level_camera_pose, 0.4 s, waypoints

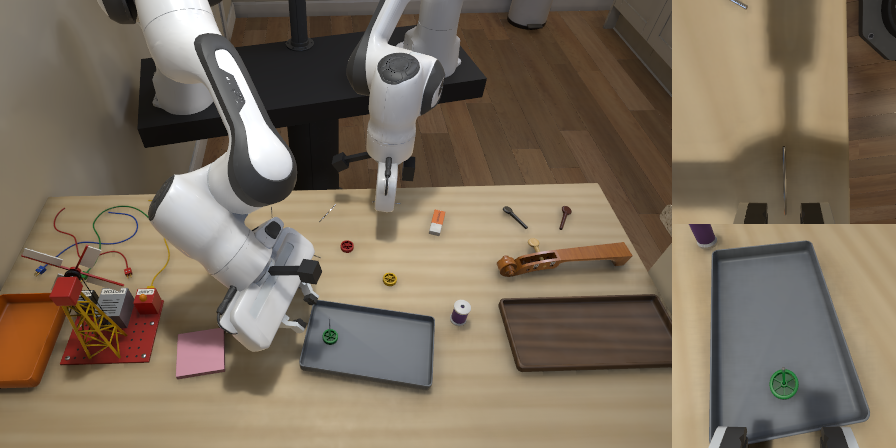R -56 671 406, 69 69 -25, -33 -1 -94, 40. L 97 699 709, -1 100 0, 12 0 99, 18. Camera 738, 0 75 66, 100 1 0
R486668351569569475467499406040 L524675427499600500512500599018

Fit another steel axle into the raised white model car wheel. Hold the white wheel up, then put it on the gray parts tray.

R469665361560572465450499414040
